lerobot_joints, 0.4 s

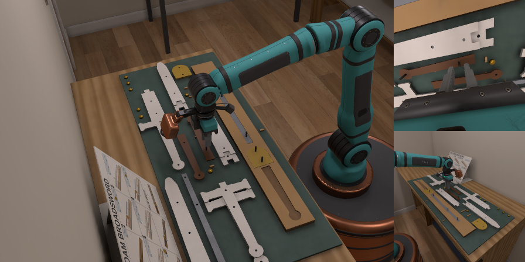R joints -11 4 99 0 77 0, 682 125 69, 0 0 -100, -20 98 0, 23. Base. Camera 812 1183 1167, -7 -71 -70, -99 15 -5
{"j1.pos": -11.4, "j2.pos": 3.8, "j3.pos": 98.8, "j4.pos": 0.1, "j5.pos": 77.0, "j6.pos": -0.3, "grip.pos": 21, "forward.pos": 0.0, "left.pos": 0.0, "turn_left.pos": 0.0}

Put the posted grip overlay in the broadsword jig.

{"j1.pos": -12.6, "j2.pos": 4.5, "j3.pos": 100.9, "j4.pos": -3.6, "j5.pos": 74.6, "j6.pos": 2.9, "grip.pos": 21, "forward.pos": 0.1, "left.pos": 0.0, "turn_left.pos": 0.0}
